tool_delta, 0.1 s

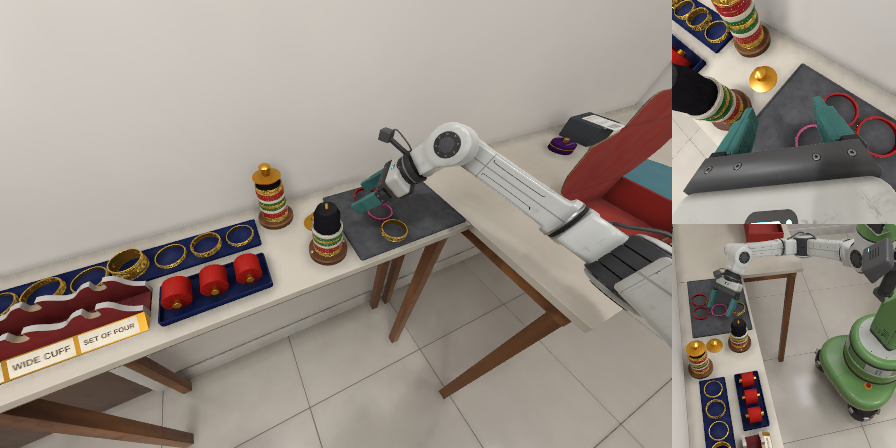R 67 388 473, -67 71 22, 32 0 95, 78. Base. Camera 1372, 0 72 70, 100 0 0

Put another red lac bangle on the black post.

R497551510497500501500 B500500500
